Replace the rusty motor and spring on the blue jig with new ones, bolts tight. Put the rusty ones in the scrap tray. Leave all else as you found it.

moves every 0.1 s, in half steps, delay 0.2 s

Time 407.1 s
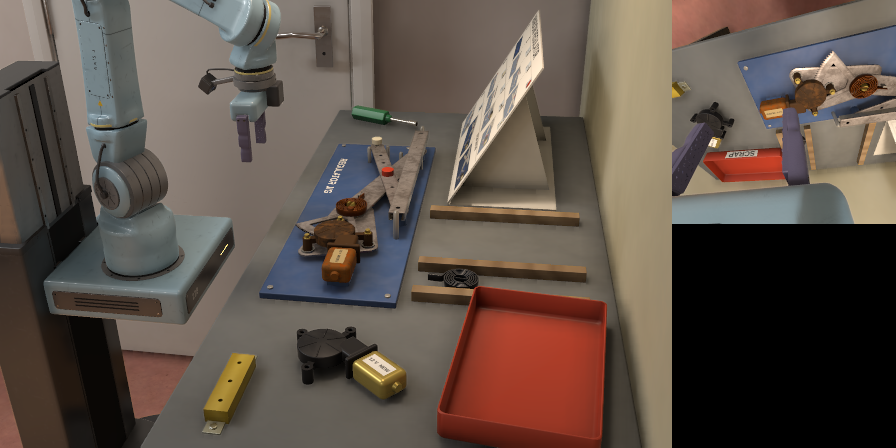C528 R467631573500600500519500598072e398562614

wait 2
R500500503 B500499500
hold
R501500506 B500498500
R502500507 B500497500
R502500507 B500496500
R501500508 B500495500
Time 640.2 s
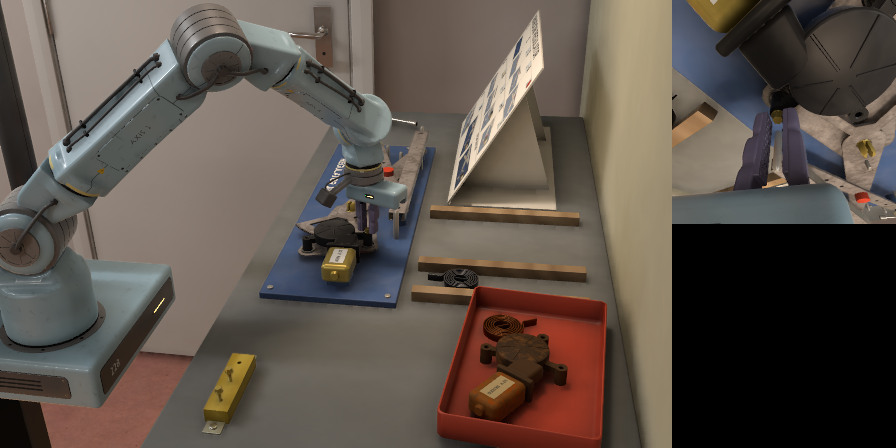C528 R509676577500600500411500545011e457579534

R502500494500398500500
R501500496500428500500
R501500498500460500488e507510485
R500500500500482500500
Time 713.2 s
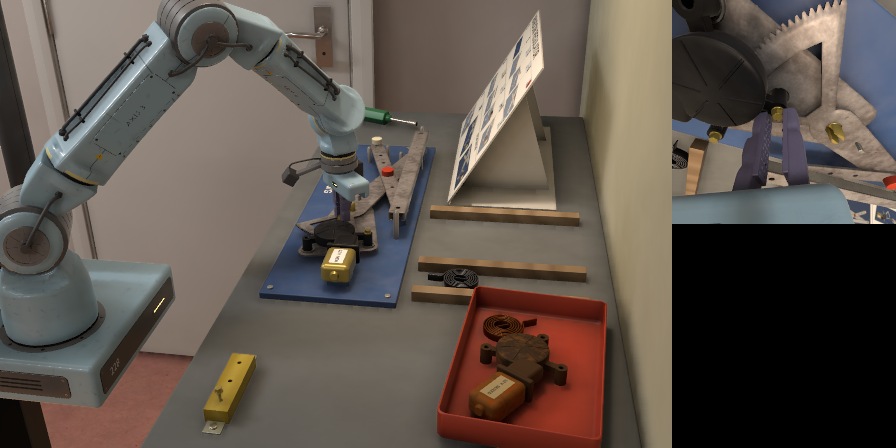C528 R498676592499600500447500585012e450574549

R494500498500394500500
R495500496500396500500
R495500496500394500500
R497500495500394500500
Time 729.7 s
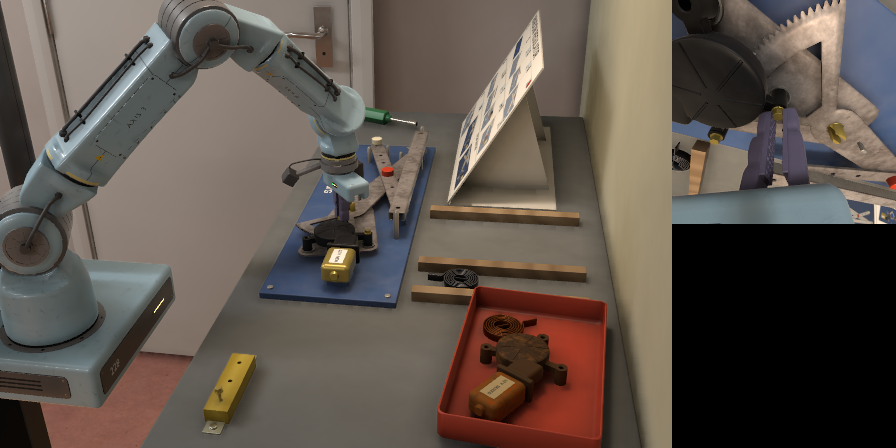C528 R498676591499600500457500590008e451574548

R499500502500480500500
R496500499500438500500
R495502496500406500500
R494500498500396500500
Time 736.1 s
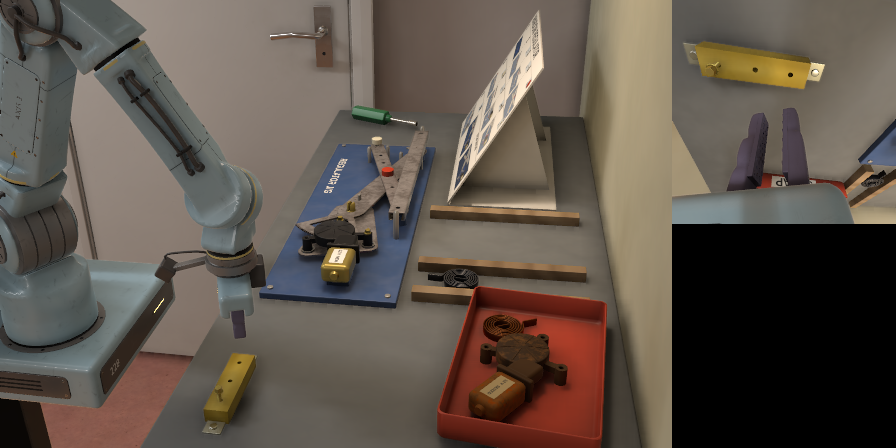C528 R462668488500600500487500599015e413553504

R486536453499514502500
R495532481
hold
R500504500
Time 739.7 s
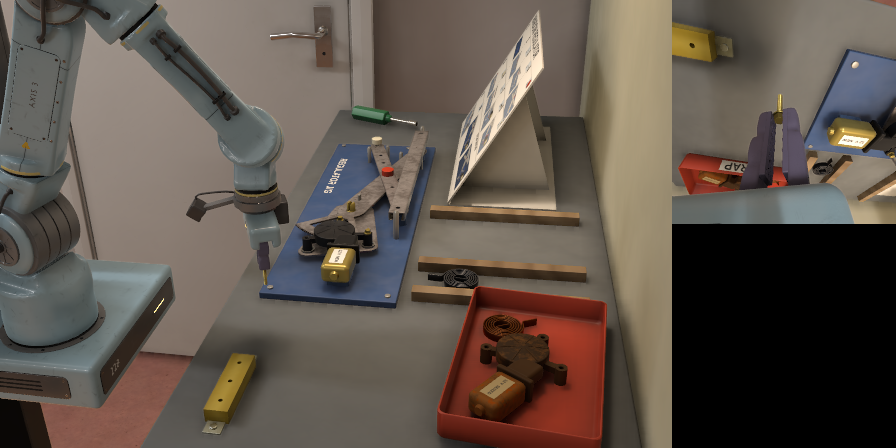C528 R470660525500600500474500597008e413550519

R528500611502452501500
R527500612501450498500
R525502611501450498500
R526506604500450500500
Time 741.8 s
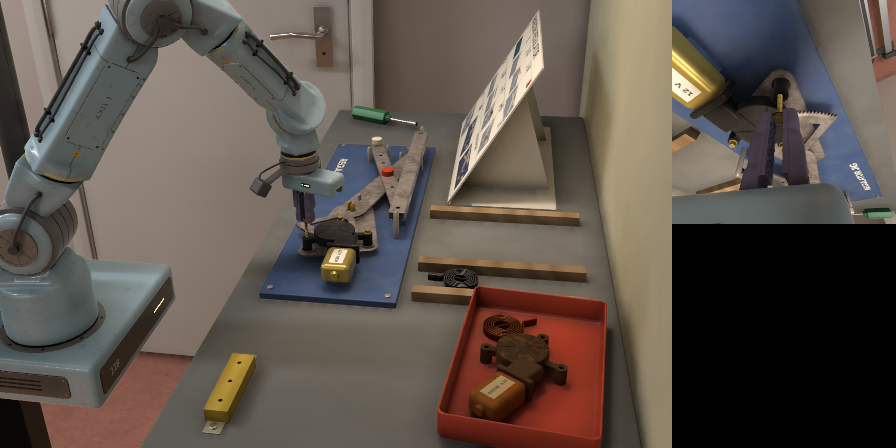C528 R482669574500600500414500552008e438562533

hold
R500510500
R500522500
R500526500
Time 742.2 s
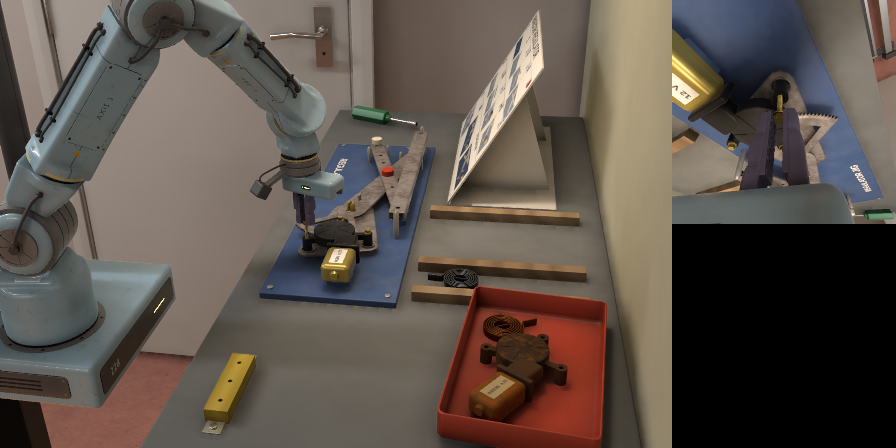C528 R482669574500600500414500552008e438562533

R500524500
R500518500
R500510500
R500504500
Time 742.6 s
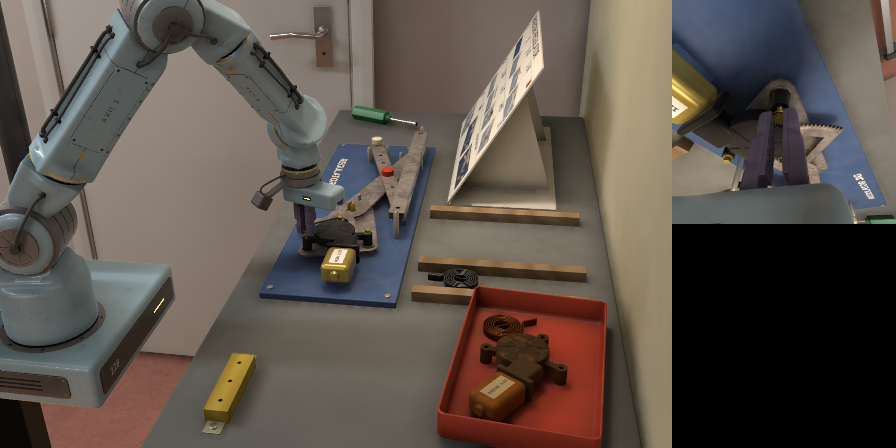C528 R482675574500600500414500552008e441564534

hold
hold
R502502501500544500500
R502502504500590500500
R503502502500606500500
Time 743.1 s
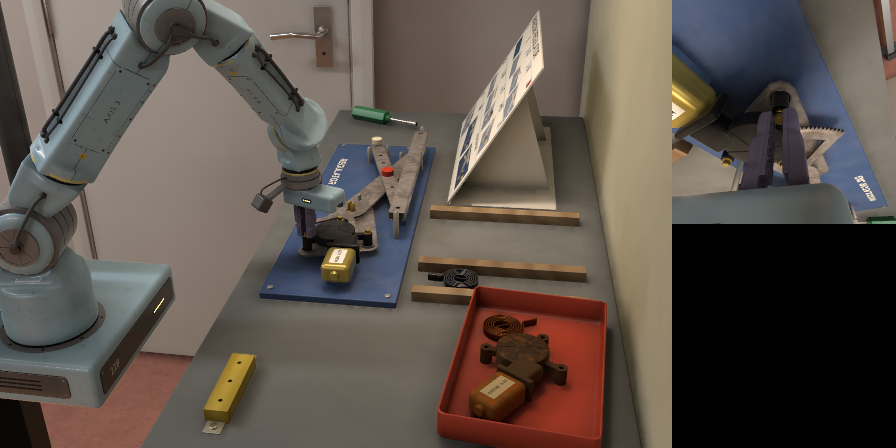C528 R482675574500600500415500552008e442565534

R503502502500610500500
R503502502500610500500
R504502501500604500500
R503500500500588500500
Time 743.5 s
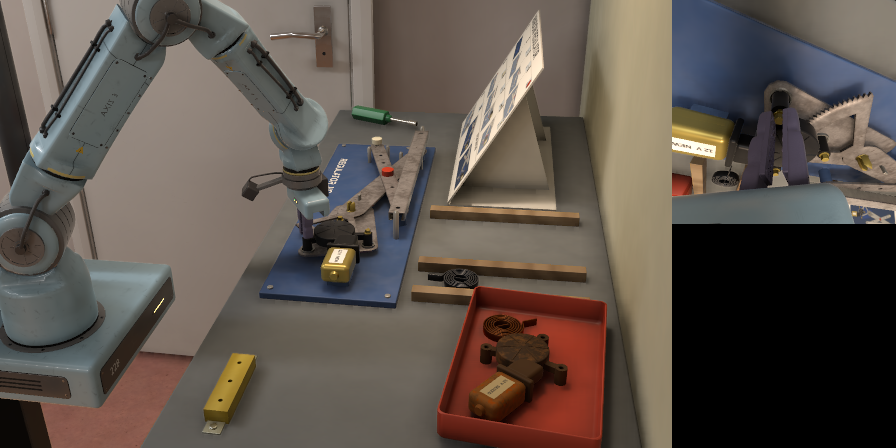C528 R482675575500600500472500596008e439563541

R503500500500570500500
R501500498500538500500
R500500500500512500510
R500500500500502500504
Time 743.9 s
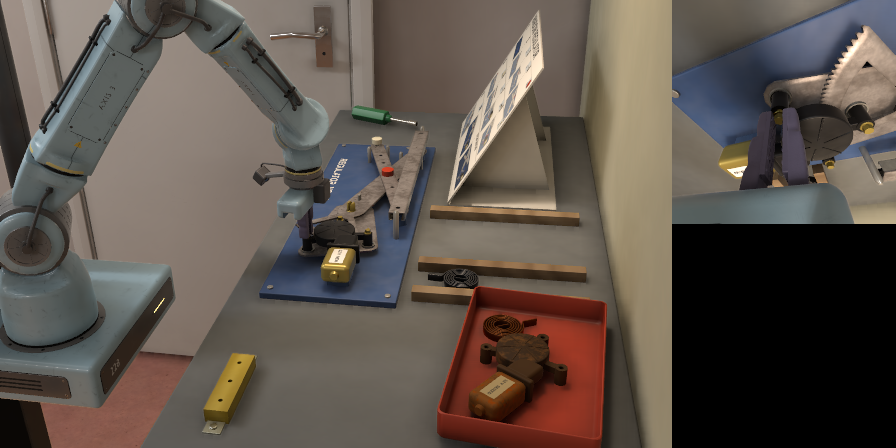C528 R483675575499600500540500591008e437563547

R500500500500492500500
R496500502500450500500
R493500502500406500500
R491500498500386500500
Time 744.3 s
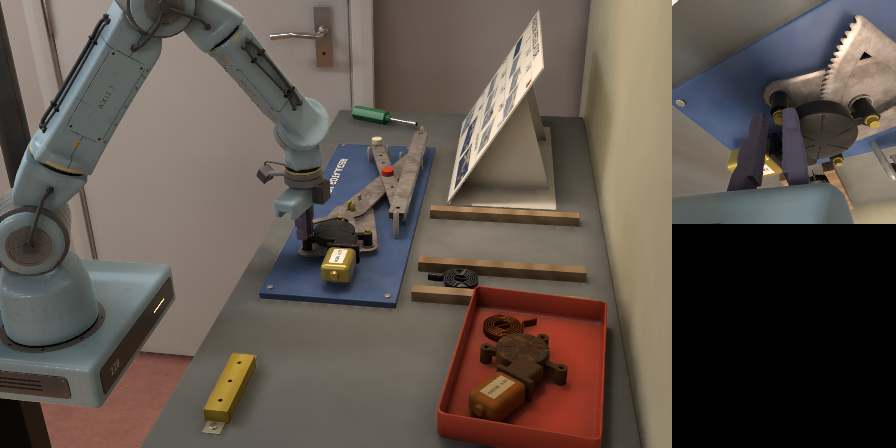C528 R483675575499600500540500592012e437563547

R494500495500388500500
R497500495500414500500
R498500496500446500488
R500500497500476500500
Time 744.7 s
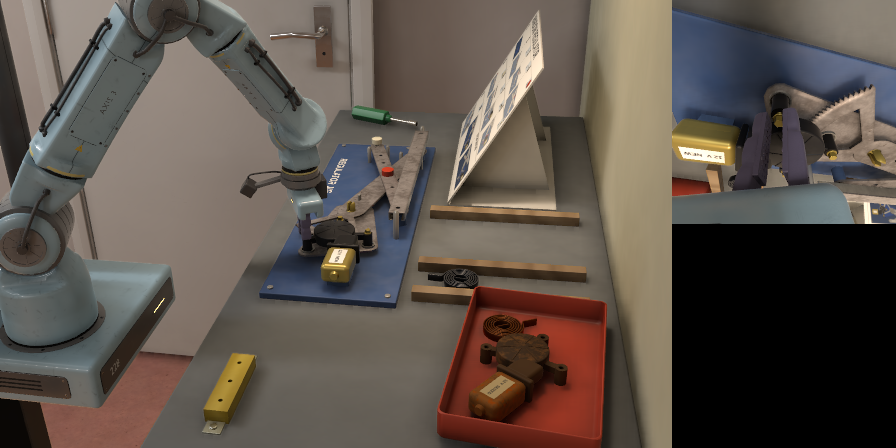C528 R482675574499600500457500590012e439563539

R500500500500494500500
R500500500
hold
hold
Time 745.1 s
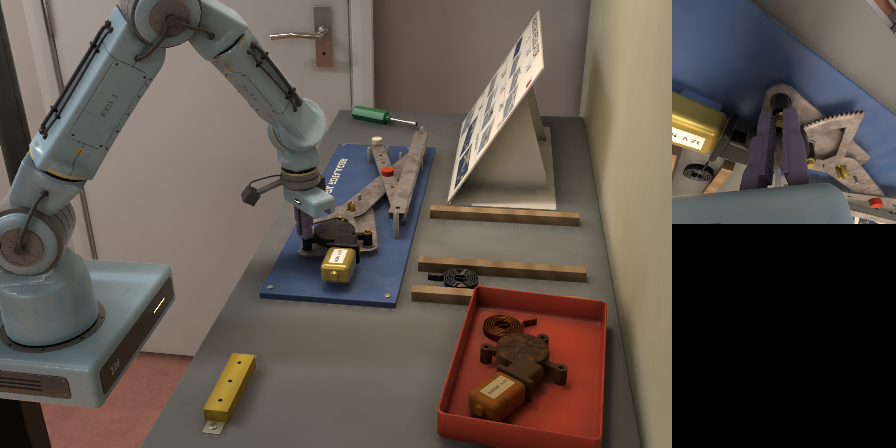C528 R481675574499600500443500582008e440563538

R500500500500508500500
R500500503500546500500e497500508
R502502504500586500500
R502502504500604500500
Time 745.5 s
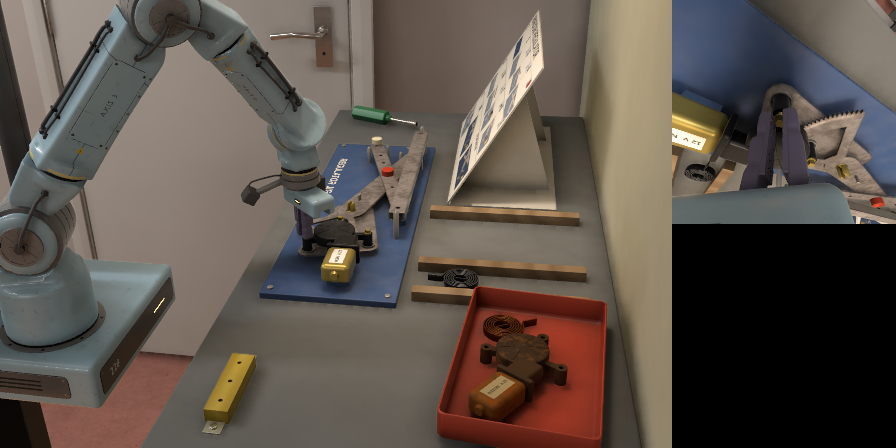C528 R482675574500600500445500583008e440563539

R502502504500608500500
R503502502500606500500
R503502502500604500500
R504502501500588500500
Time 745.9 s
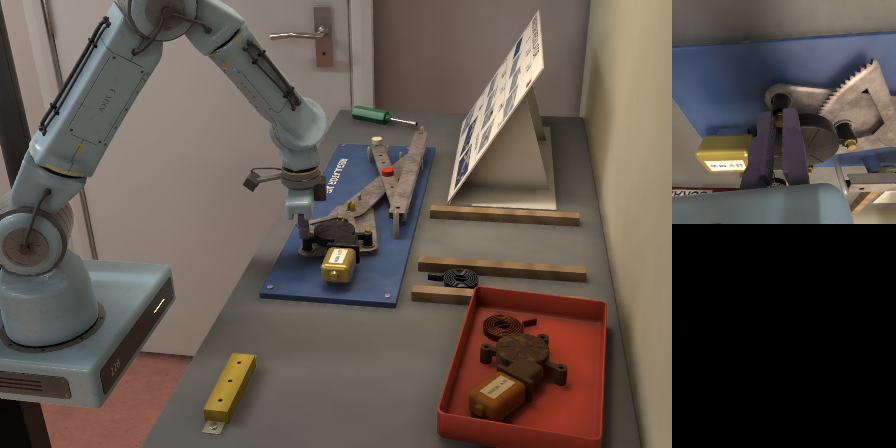C528 R482675575500600500514500599008e437563545

R503502500500566500500
R500502500500538500500
R500502500500514500510
R500502500500502500504
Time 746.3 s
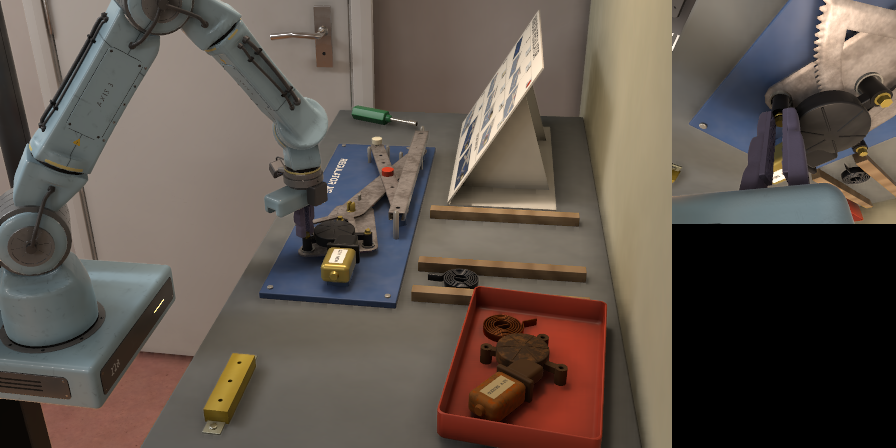C528 R483675575499600500572501570008e435563551

R498502499500492500500
R497500500500454500500
R496500502500414500500
R494500501500396500500
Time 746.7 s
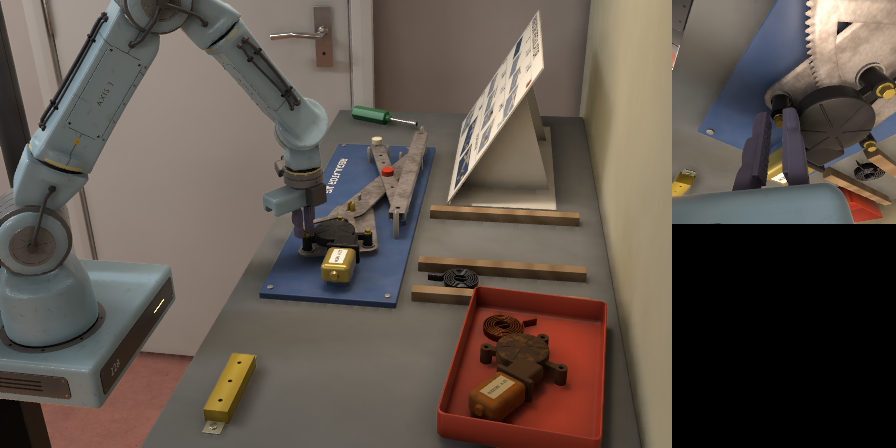C528 R483675575500600500574500567012e435563551

R494500498500394500500
R495500496500396500500
R495500496500396500500
R497500495500394500500
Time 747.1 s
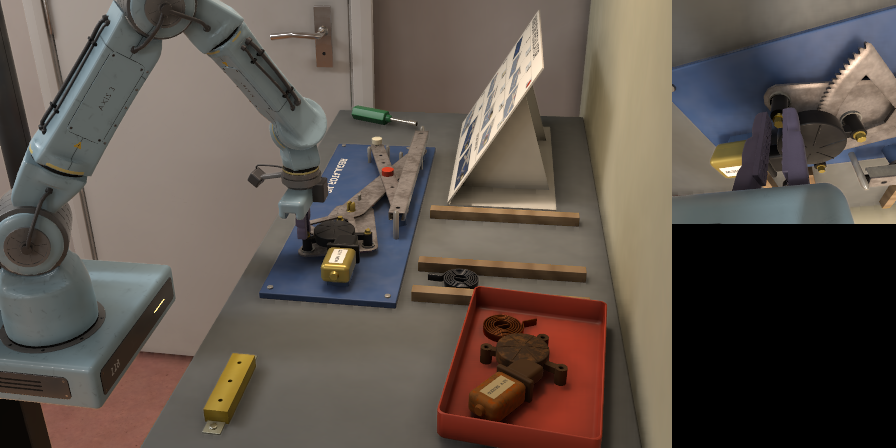C528 R482675575500600500502500600012e438563543

R498500493500394500500e516506460
R501500493500396500500
R501500493500400500500
R501500496500430500500
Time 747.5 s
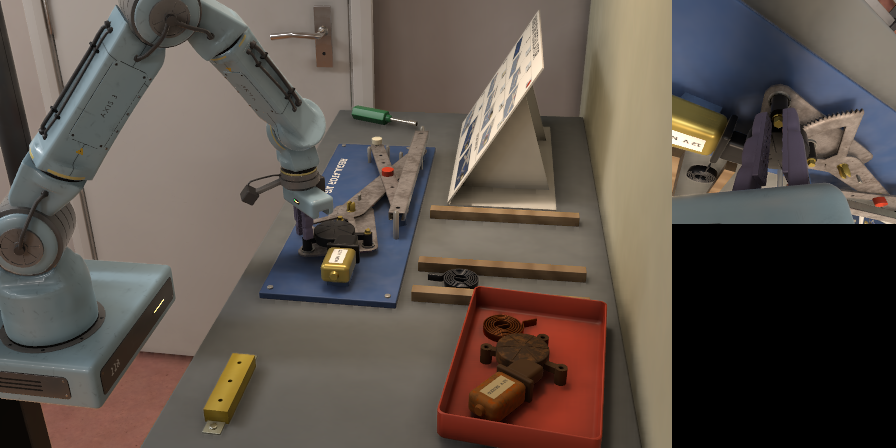C528 R481675574499600500437500578012e440564537

R502500497500464500488
R501500498500486500500
hold
hold
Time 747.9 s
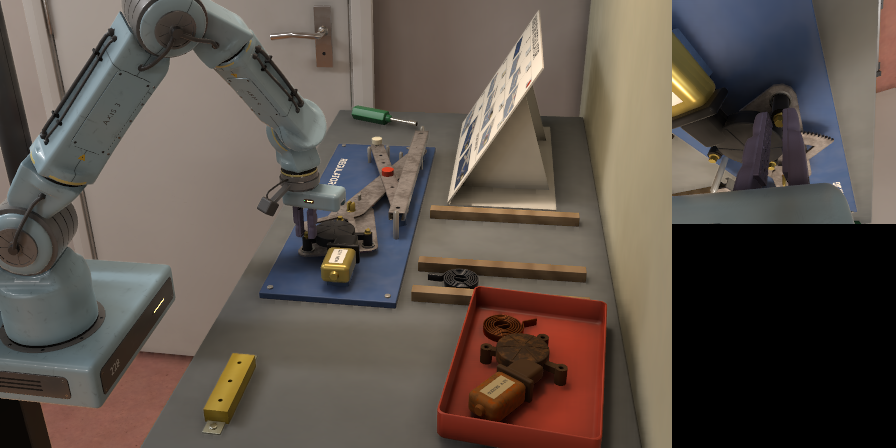C528 R482675573499600500406499534009e442565532

hold
R500500500500500500500
R500500500500508500500
R499500502500548500500
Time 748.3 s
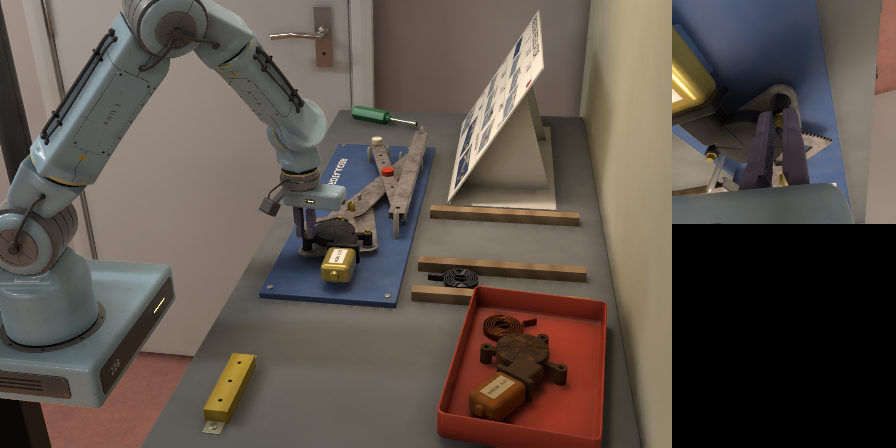C528 R482675573499600500405499533008e442565532

R499500504500590500500
R501500506500612500500
R501500506500616500500
R502500504500618500500
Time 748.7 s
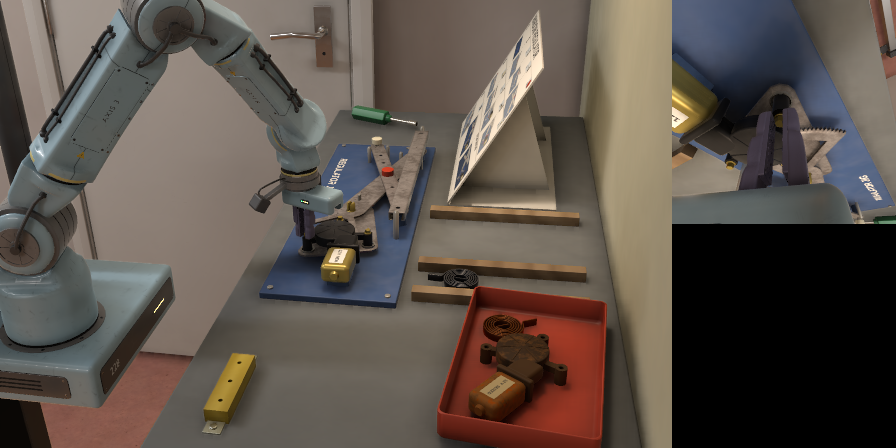C528 R481675574499600500423500564008e441564535

R503500505500618500500
R505502504500618500500
R505502504500614500500
R504500501500602500500
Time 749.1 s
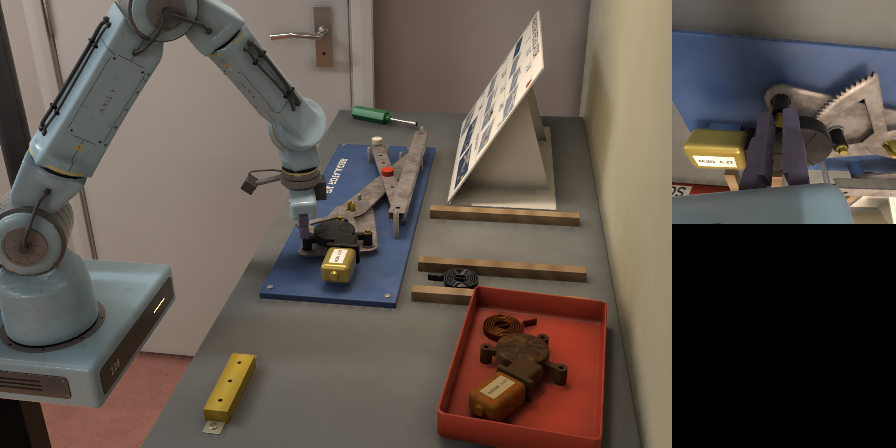C528 R482675575499600500501500600008e438563544

R503500500500586500500
R503500500500550500500e498500509
R500500500500518500510
R498500499500502500503
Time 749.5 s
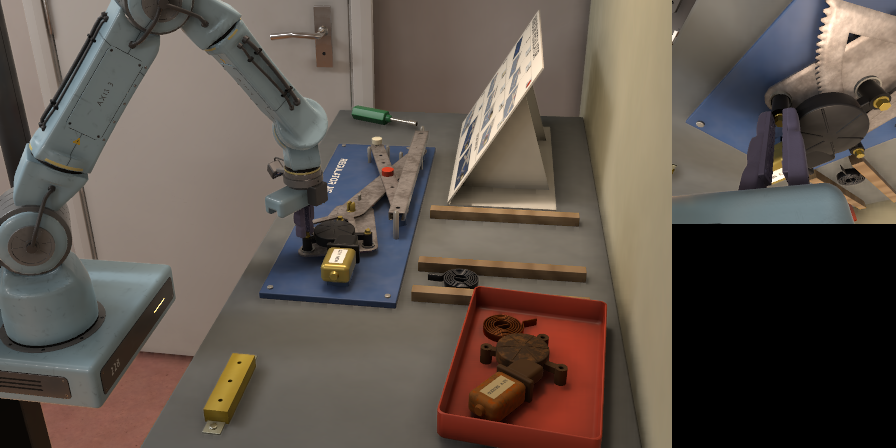C528 R483675575500600500574500568008e435562551

R498500499500494500500
R497500500500458500500
R496500502500418500500
R496500499500398500500
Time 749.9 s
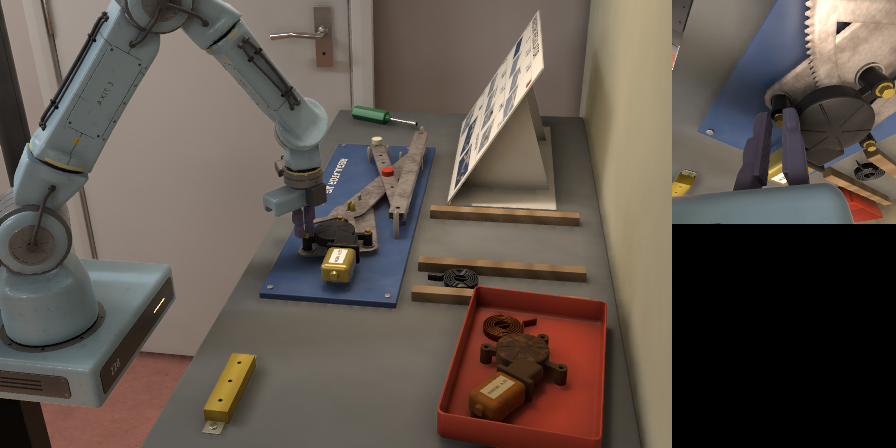C528 R483675575500600500575500566011e435562551

R494500498500394500500
R494500498500394500500
R495500496500394500500
R497500495500396500500
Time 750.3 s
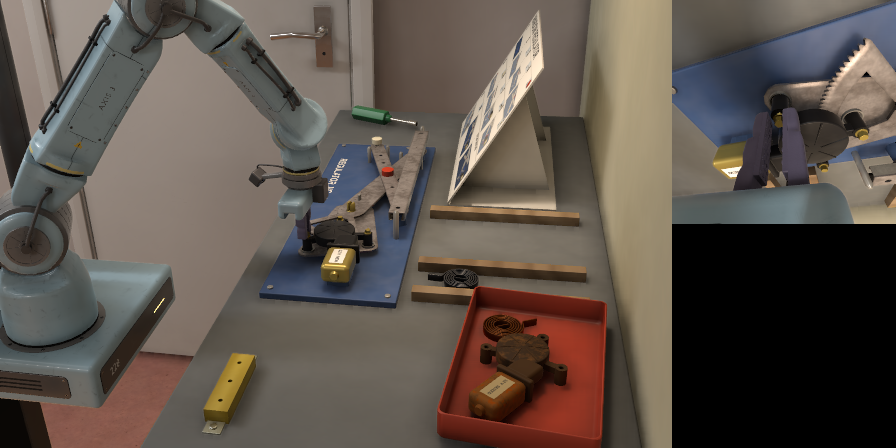C528 R482675575499600500515500599011e437563545

R498500493500394500500
R501500493500394500500
R501500493500398500500
R501500496500426500500
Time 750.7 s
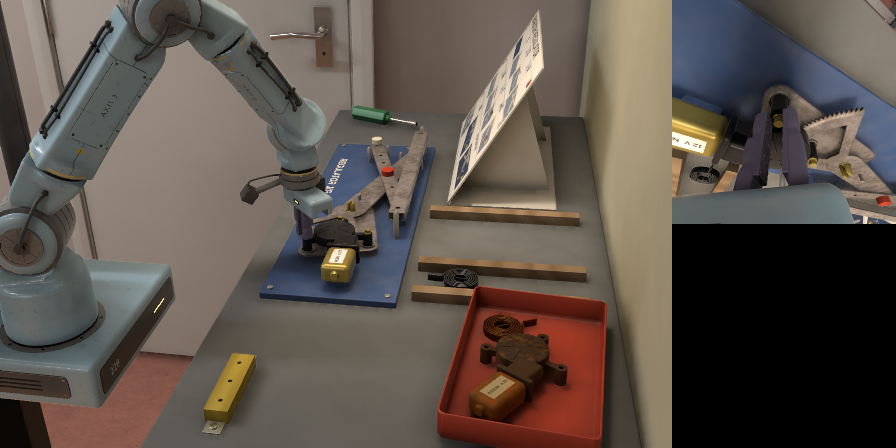C528 R481675574499600500439499579011e440564538

R502500497501460498488e508506481
R503500500501484498500
hold
hold
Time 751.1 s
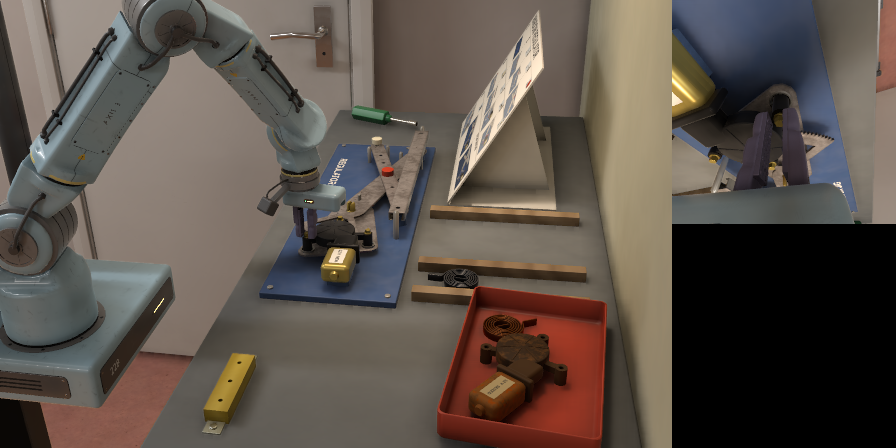C528 R482675573500600500406500533009e443565531

hold
hold
hold
hold
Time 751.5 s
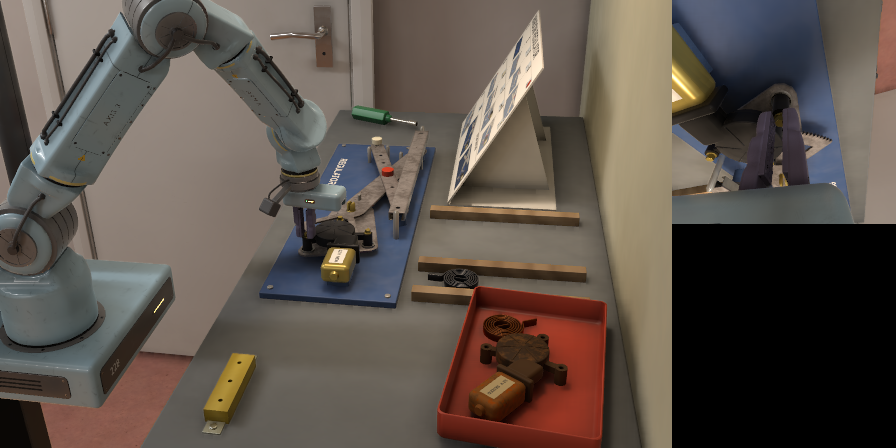C528 R482675573500600501405500532008e443565531

R499502502500548500500
R499502504500596500500
R499502504499612502500
R501502506499616502500
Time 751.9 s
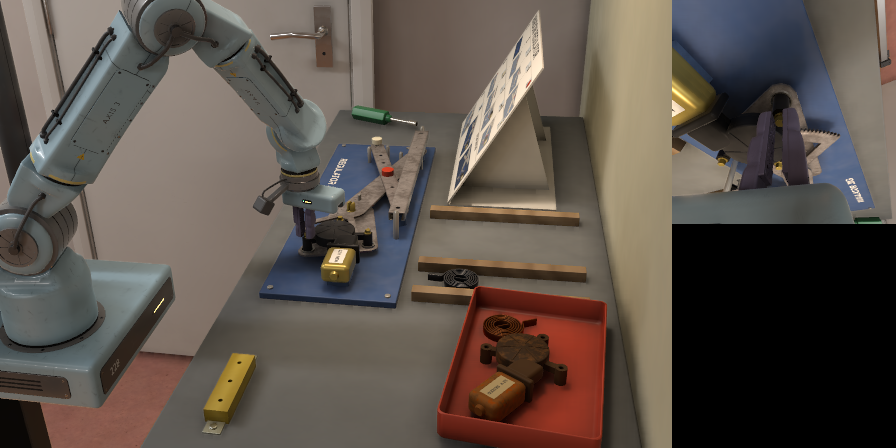C528 R482675574500600501423500564008e441564535

R501502506499618502500
R502502504499618502500
R505502504500618503500
R505502504502618501500
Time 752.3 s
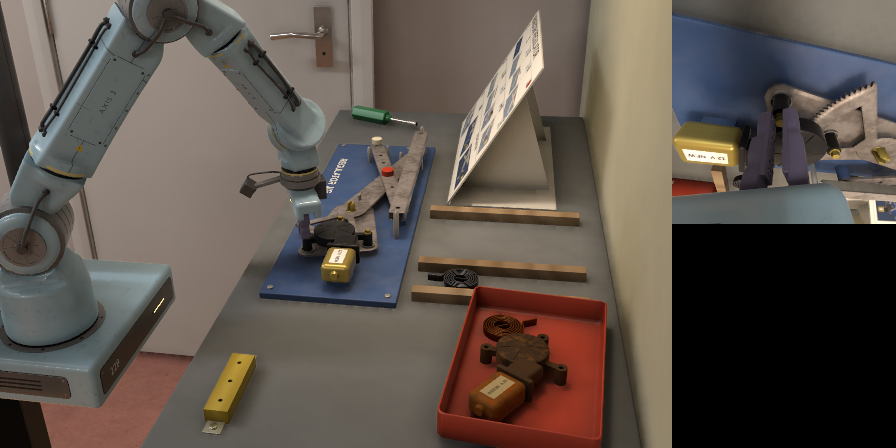C528 R482675575500600500489500599008e438563542

R503502502502604501500
R504502501502584501500
R502502501502548501500
R500502500502516501510
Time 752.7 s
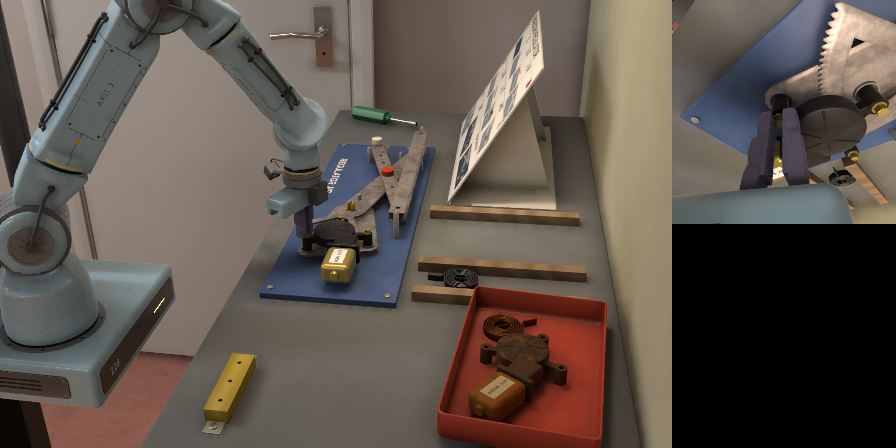C528 R483675575500600500565500576008e436562550

R500502500502502501504
R500502500502494501500
R497502500502460501500
R496500502500418500500e513502467
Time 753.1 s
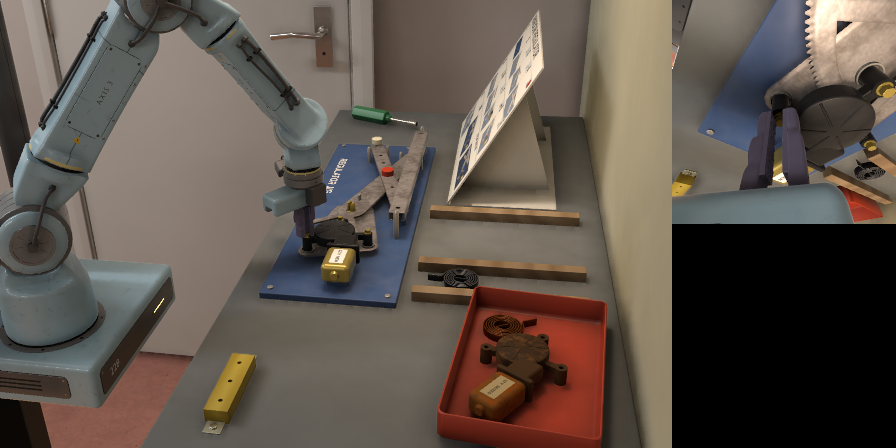C528 R483675575500600500575500566008e435562552

R494500501500396500500
R496500499502394501500
R494500498500394500500
R495500496500394500500
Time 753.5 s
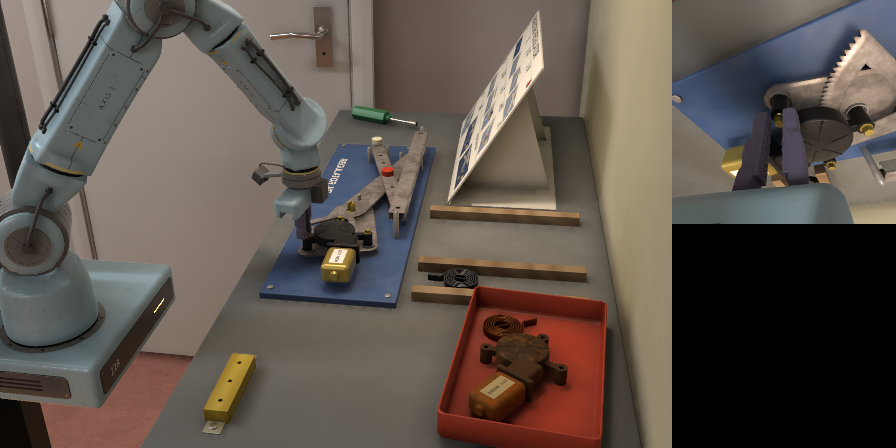C528 R482675575500600500524500597012e437563546

R497500495500396500500
R498500493500394500500
R498500493500394500500
R501500493500398500500
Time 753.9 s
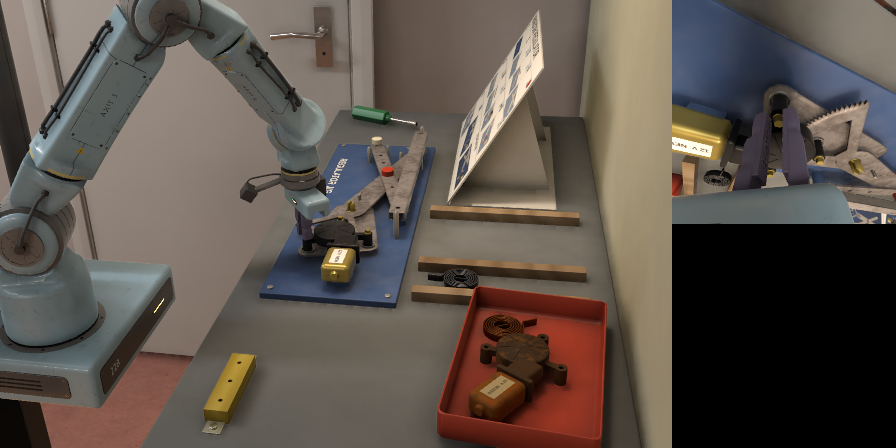C528 R481675574500600500447500585012e440563539

R502500494500428500500
R502500497500460500488
R501502498500482500500
hold
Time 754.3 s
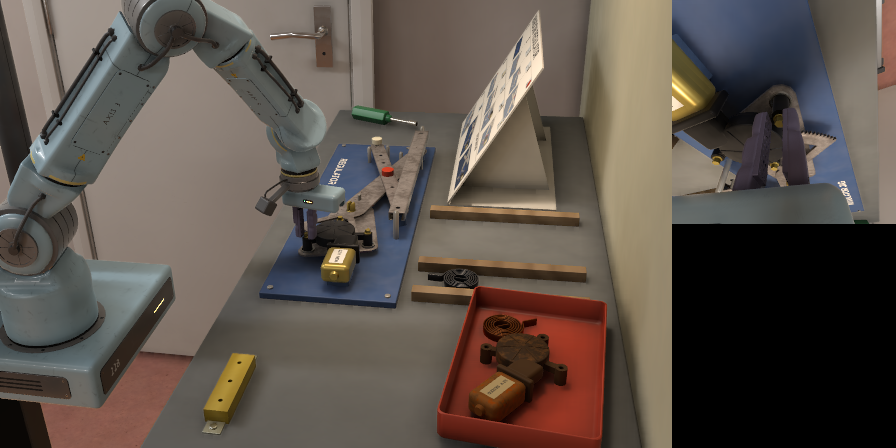C528 R481675573499600500407499537012e442565532

hold
hold
hold
R500502500500506500500
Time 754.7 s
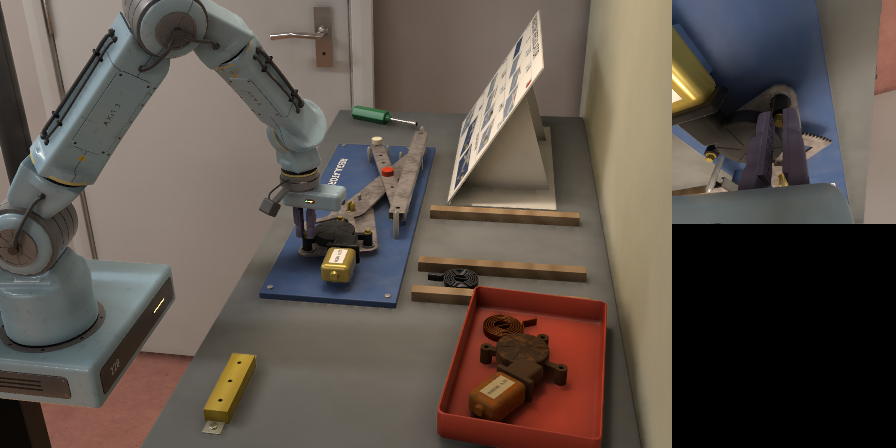C528 R482675573499600500405499532009e443565532

R500502503500544500500
R499502504500588500500
R501502506500612500500
R501502506500618500500
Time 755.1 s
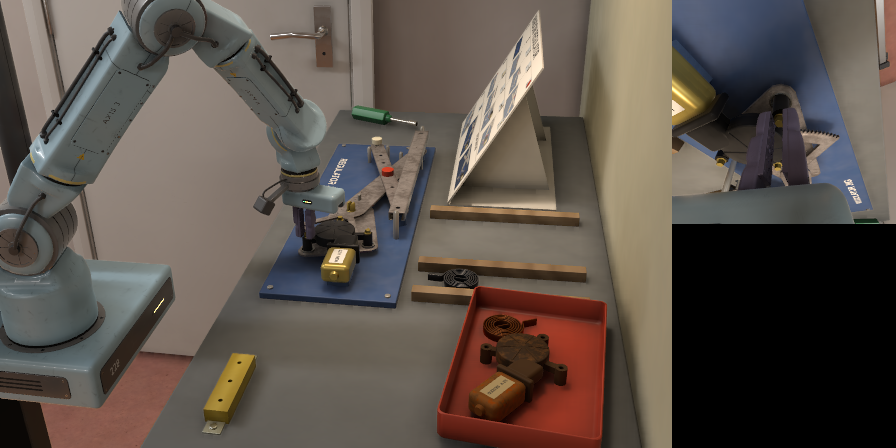C528 R481675573499600500415499552009e442565533

R503502505500620500500
R503502505500618500500
R505502504500618500500e488498531
R506502502500616500500
